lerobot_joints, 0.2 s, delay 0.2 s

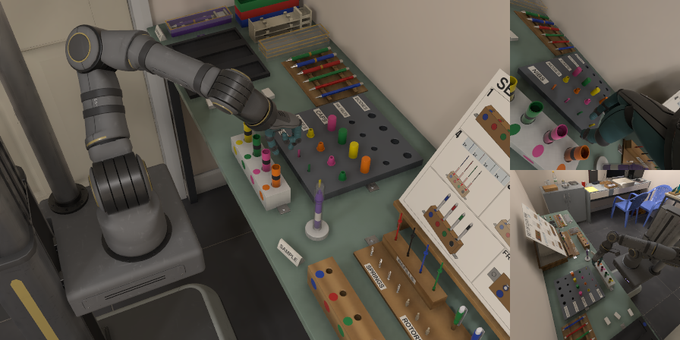R joints 91 -53 52 133 72 68 -64, 388 -36 97, 0 0 -100, 100 1 0, 12, tips 13 22 105, 14 55 106, 6 37 59. Torso joints 401. Base. Camera 57 -767 872, 24 65 -72, 92 -38 -4
{"j1.pos": 91.0, "j2.pos": -53.4, "j3.pos": 52.2, "j4.pos": 133.4, "j5.pos": 71.9, "j6.pos": 68.1, "j7.pos": -63.8, "grip.pos": 15, "thumb_x.pos": 12.7, "thumb_y.pos": 21.9, "thumb_z.pos": 104.9, "index_x.pos": 13.6, "index_y.pos": 55.4, "index_z.pos": 105.6, "middle_x.pos": 5.8, "middle_y.pos": 37.1, "middle_z.pos": 58.6, "t1.pos": 400.8, "forward.pos": 0.0, "left.pos": 0.0, "turn_left.pos": 0.0}

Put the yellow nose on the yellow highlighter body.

{"j1.pos": 94.7, "j2.pos": -55.8, "j3.pos": 71.6, "j4.pos": 123.2, "j5.pos": 80.3, "j6.pos": 59.2, "j7.pos": -51.6, "grip.pos": 16, "thumb_x.pos": 12.8, "thumb_y.pos": 21.0, "thumb_z.pos": 104.9, "index_x.pos": 13.5, "index_y.pos": 56.4, "index_z.pos": 105.6, "middle_x.pos": 4.8, "middle_y.pos": 37.1, "middle_z.pos": 62.2, "t1.pos": 400.5, "forward.pos": 0.0, "left.pos": 0.1, "turn_left.pos": 0.0}
